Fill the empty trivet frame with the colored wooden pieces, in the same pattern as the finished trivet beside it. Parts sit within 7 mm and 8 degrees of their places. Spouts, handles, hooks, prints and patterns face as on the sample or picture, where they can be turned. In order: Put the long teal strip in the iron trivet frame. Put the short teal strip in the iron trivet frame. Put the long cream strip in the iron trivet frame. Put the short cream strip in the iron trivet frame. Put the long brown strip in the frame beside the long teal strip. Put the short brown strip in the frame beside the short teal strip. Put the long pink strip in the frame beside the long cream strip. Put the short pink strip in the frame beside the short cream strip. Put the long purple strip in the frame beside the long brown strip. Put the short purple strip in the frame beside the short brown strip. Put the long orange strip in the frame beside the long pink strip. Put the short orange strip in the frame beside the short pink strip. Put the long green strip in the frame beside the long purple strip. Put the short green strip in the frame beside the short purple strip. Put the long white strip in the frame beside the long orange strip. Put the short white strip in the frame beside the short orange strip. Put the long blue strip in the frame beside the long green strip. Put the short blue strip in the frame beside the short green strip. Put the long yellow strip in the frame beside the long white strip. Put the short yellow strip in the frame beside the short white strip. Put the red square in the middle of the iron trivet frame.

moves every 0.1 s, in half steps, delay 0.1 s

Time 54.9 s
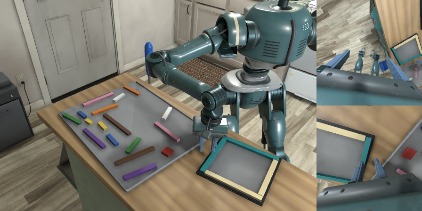C536 R536679424500600500400500504030e496624490 L661615420499600500401500484110e708572477

R406500549501472501500
R405500550500472500500
R405500550500470500500
R405500550500470500500
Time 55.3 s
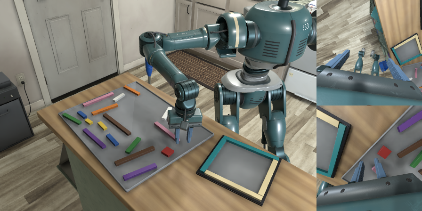C536 R516679435500600500402500483030e491610507 L661615419499600500401500484110e708572477

R405500550503472500500
R403500549503472500500
R405500547500470500500e504462548
R406500549500470500500e505470544
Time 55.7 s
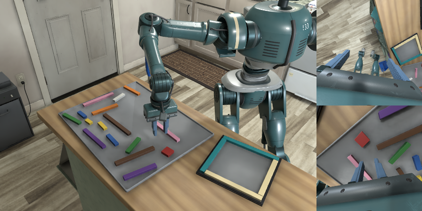C536 R496679445500600501407500462030e491600518 L661615419499600500401500484110e708572477

R405500550500470500500e505478538
R405502550500470500500
R405504547500472500500
R413512544500474500500
